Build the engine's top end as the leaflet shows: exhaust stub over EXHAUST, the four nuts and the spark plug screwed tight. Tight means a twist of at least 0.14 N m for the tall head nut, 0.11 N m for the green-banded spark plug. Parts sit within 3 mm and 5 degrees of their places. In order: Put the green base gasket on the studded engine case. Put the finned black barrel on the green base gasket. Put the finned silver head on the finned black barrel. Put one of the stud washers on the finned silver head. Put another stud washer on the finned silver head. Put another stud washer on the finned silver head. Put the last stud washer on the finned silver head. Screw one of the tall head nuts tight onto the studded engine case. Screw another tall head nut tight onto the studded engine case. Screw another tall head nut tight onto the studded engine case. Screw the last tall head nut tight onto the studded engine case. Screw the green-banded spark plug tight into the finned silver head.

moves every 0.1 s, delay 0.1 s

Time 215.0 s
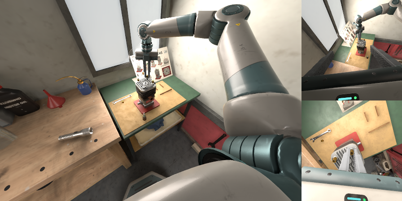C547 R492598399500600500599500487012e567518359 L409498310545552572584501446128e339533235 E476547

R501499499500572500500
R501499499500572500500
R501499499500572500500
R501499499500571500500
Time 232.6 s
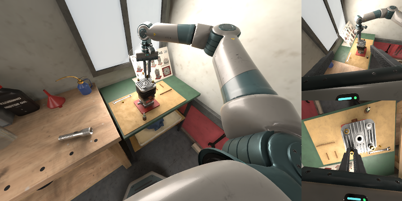C547 R493599399500600500400500496012e570531362 L409498310545552572584501446128e339532235 E476547

R501500499500568500500
R501500499500569500500
R501500499500570500500
R501500499500570500500e494493500
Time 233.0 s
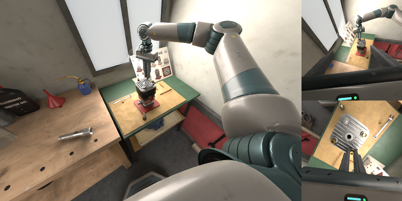C547 R492599400500600500426500567012e569529362 L409498310545552572584501446128e339533235 E476547

R501500499500570500500
R501500499500570500500
R501500499500569500500
R501500499500569500500e495492499
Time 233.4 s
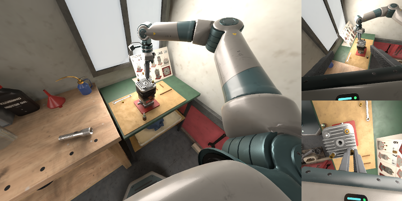C547 R492599400500600500485500599012e569527361 L409498310545552572584501446128e339533235 E476547

R501500499500570500500
R501500499500570500500
R501500499500570500500
R501500499500570500500
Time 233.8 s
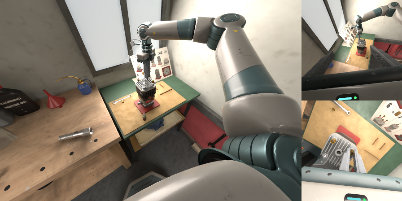C547 R492599400500600500559500580012e568524361 L409498310545552572584501446128e339533235 E476547

R501500499500570500500e493491499
R501500499500567500500
R501500499500555500500
R501500499500541500500
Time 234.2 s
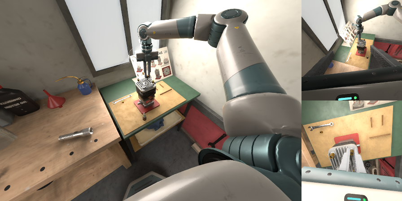C547 R493599400500600500600500509012e568520360 L409498310545552572584501446128e339533235 E476547

R501500499500530500500
R501500499500525500500
R501500499500524500500
R501500499500523500500
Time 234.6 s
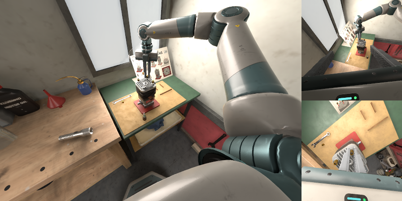C547 R493599400500600500597500477012e568519360 L409498310545552572584501446128e339533235 E476547

R501500499500519500500
R500500499500515500500
R500500499500511500500
R500500499500510500500
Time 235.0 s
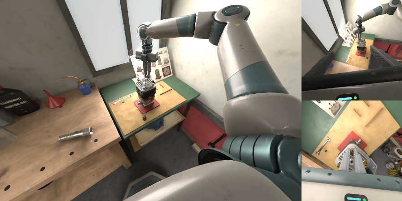C547 R492599400500600500591500458012e567519360 L409498310545552572584501446128e339533235 E476547

R501500499500510500500e495497500
R501500499500510500500
R501500499500509500500
R501500499500509500500
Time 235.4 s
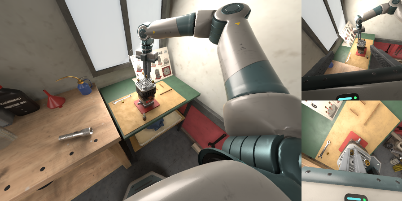C547 R492599400500600500586500449012e567517359 L409498310545552572584501446128e339533235 E476547

R501500499500509500500
R501500499500510500500
R500500499500510500500
R500500500500510500500
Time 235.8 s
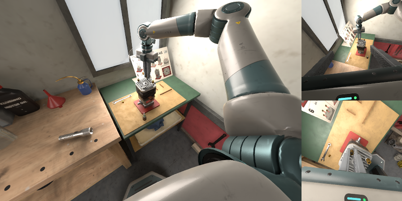C547 R493599399500600500580500440012e567517359 L409498310545552572584501446128e339533235 E476547

R500500500500510500500
R501500500500510500500
R501500499500510500500
R501500499500510500500
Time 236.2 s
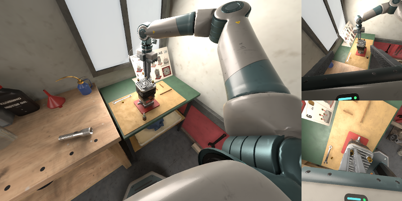C547 R492599400500600500572500431012e566516359 L409498310545552572584501446128e339533235 E476547

R500499499500510500500
R500500499500510500500
R500500499500510500500
R500500499500510500500
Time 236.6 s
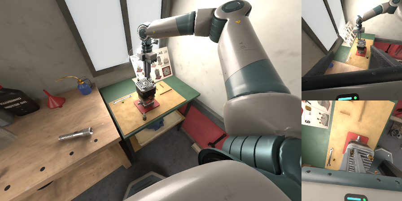C547 R492599400500600500564500424012e566516359 L409498310545552572584501446128e339533235 E476547

R501499499500499500500
hold
hold
hold
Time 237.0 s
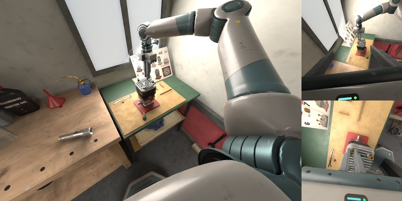C547 R493599399500600500564500423012e566516359 L409498310545552572584501446128e339533235 E476547

hold
R501499499500501500500
R501499499500503500500
R501499499500504500500
hold
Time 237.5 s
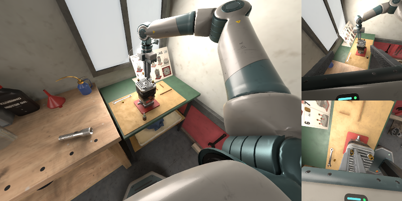C547 R493599399500600500564500423012e566516359 L409498310545552572584501446128e339533235 E476547

hold
hold
hold
R501499499500501500515
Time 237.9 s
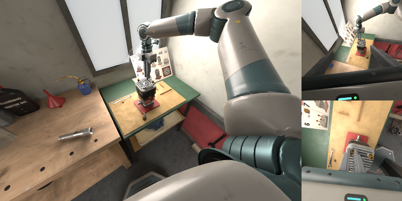C547 R493599399500600500562500422012e566516359 L409498310545552572584501446128e339533235 E476547

R501499499500501500509
hold
hold
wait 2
R500499499500500500485
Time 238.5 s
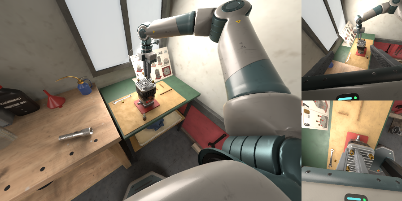C547 R493599399500600500562500421021e566516359 L409498310545552572584501446128e339533235 E476547

R501499499500501500500
R501499499500508500500
R501499499500517500500
R501499499500523500500
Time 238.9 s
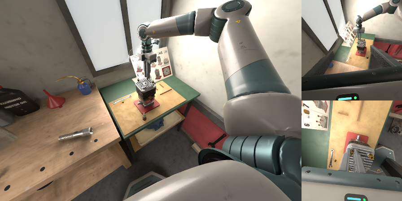C547 R493599399500600500559500419012e566516359 L409498310545552572584501446128e339533235 E476547

R501499499500525500500
R501499499500519500500
hold
hold
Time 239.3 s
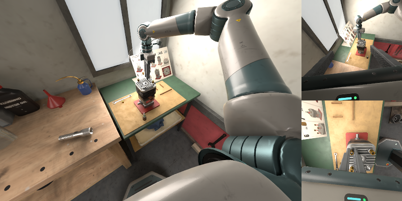C547 R493599399500600500538500408012e566515358 L409498310545552572584501446128e339533235 E476547

hold
hold
R501499500500501500514
R501499500500501500509
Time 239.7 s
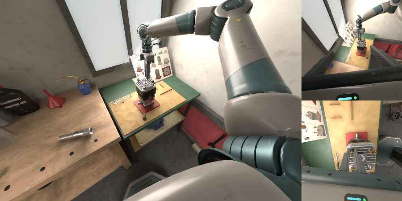C547 R493599399500600500536500407012e566515358 L409498310545552572584501446128e339533235 E476547

hold
hold
hold
hold
R499486499500499500500
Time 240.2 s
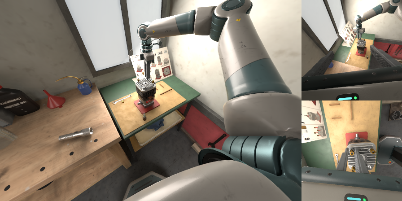C547 R493599400500600500536500407021e566515358 L409498310545552572584501446128e339533235 E476547

R494474501500495500500
R479469507500483500500
R464474513500470500500
R452483517500460500500
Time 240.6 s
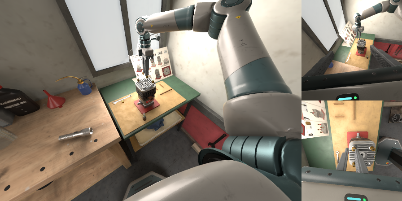C547 R487591402500600500550500413021e560513359 L409498310545552572584501447128e339533235 E476547

R447491517501455500500
R450502513501453500500
R454512507501452501500
R460522501501452501500e457523503
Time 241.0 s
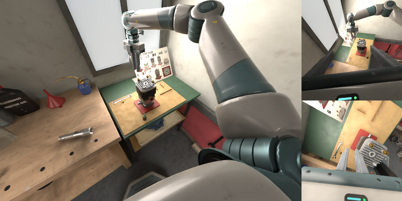C547 R471591407501600500586499449021e543518360 L409498310545552572585501447128e340533235 E476547

R464530496501452501500e463524502
R468537492501452501500
R471542489500452500500
R473547487500453500500
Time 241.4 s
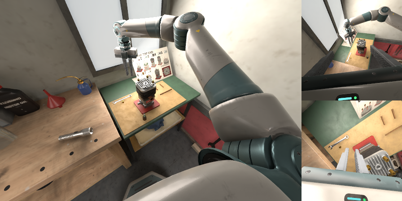C547 R459601405500600500600500501021e532526361 L409498310545552572584501447128e340532235 E476547

R475550484500453500500
R476553482500452501500
R477554481500452501500
R478555480500452501500
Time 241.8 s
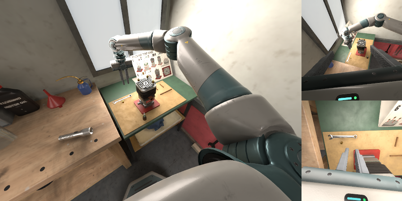C547 R451619400501600499585500552021e526537361 L409498310545552572584501447128e340532235 E476547

R478555480500453501500
R479555481500455501500
R481554483500459501500
R485551487501468501500
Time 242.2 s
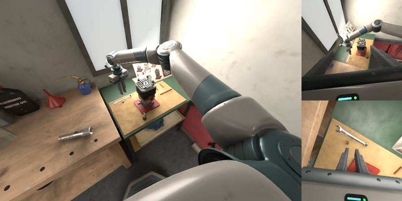C547 R443637394500600499548501587021e519548361 L409498310545552572584501447128e340532235 E476547

R490545491501478501500
R495531494501487501500
R499516497500494500500
hold
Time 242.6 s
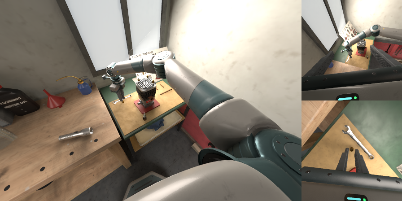C547 R441649392500600500530500595021e516556359 L409498310545552572584501447128e340532235 E476547

hold
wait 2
R502500499
R502502499500499501500
R502504500
